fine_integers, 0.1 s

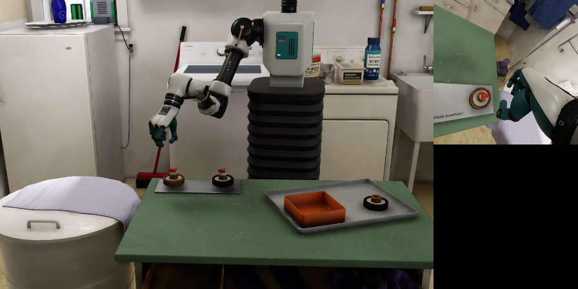R 555 -375 966, 1 -1 -100, 93 -37 1, 21, tips 17 22 106, 17 72 107, 6 44 75, -10 40 66, -21 39 60. Base. Camera 2096 104 1494, -93 -18 -31, -19 98 -1
55487,-37451,96637,25931,17512,-9,2054,1715,2211,10624,1678,7175,10737,607,4356,7451,-963,3984,6637,-2083,3907,5997,0,0,0

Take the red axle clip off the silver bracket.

55976,-35806,97246,26090,17454,-17,2070,1716,2206,10617,1680,7181,10733,608,4379,7485,-968,3975,6627,-2059,3910,6010,-11,8,-1
